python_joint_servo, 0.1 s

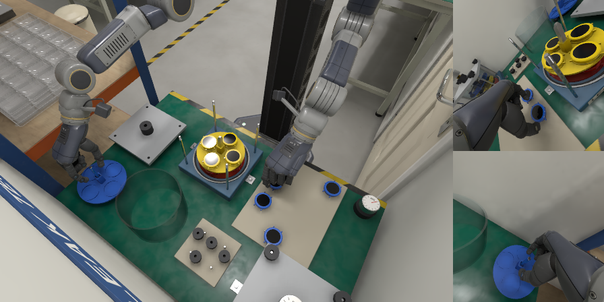R joints -1 49 12 30 9 -43 -13, 702 -178 81, -1 18 -98, 100 2 0, 22, tips 15 21 125, 15 72 126, 6 44 74, -10 40 66, -21 40 59. L joints 17 -7 -9 96 10 -53 -26, 437 216 51, 2 7 -100, -98 21 0, 35, tips 15 -12 125, 15 -82 125, 6 -43 74, -10 -41 66, -21 -40 59. Torso joints 719. Base. Camera 783 305 691, -44 -32 -84, -56 83 -2
right.servo_j([-0.015, 0.848, 0.213, 0.524, 0.160, -0.753, -0.221])
right.gripper.move(0.022)
right.move_thumb(0.015, 0.021, 0.125)
right.move_index(0.015, 0.072, 0.126)
right.move_middle(0.006, 0.044, 0.074)
right.move_ring(-0.010, 0.040, 0.066)
right.move_little(-0.021, 0.040, 0.059)
left.servo_j([0.299, -0.122, -0.154, 1.675, 0.180, -0.927, -0.450])
left.gripper.move(0.035)
left.move_thumb(0.015, -0.012, 0.125)
left.move_index(0.015, -0.082, 0.125)
left.move_middle(0.006, -0.043, 0.074)
left.move_ring(-0.010, -0.041, 0.066)
left.move_little(-0.021, -0.040, 0.059)
torso.move(0.719)
base.move(0.000, 0.000, 0.000)

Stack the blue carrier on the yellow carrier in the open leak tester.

right.servo_j([-0.009, 0.856, 0.218, 0.466, 0.181, -0.704, -0.249])
right.move_index(0.015, 0.073, 0.126)
right.move_little(-0.021, 0.039, 0.060)
left.gripper.move(0.036)
left.move_ring(-0.010, -0.041, 0.065)
left.move_little(-0.022, -0.040, 0.059)
